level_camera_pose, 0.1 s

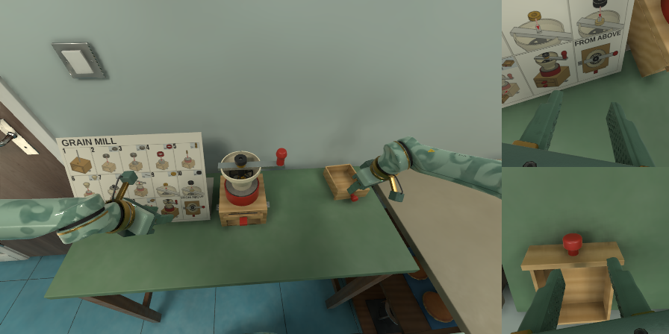R 363 555 418, -10 97 22, -94 -1 -35, 44. L -248 499 286, 25 83 50, 90 -1 -44, 46. Base. Camera 1440, 0 73 68, 100 0 0
R591639354490597522406499465044 L438625321525583550590499456046 B500500500

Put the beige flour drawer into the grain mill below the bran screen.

R592640355495598521403500476044 L433627319529580552588499452046
